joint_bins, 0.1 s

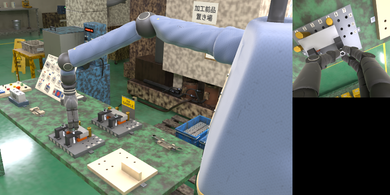R joints 97 24 -127 65 -62 26 -2, 937 -263 105, -9 7 -99, -71 70 12, 4, tips 0 -14 176, 15 13 178, -15 12 178. Torso joints 840. Base. Camera 49 773 825, 38 -84 -38, -90 -42 4

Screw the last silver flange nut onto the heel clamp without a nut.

127 128 128 128 128 127 128 0 128 128 128 128 128 128 128 128 128 128 128 128 128
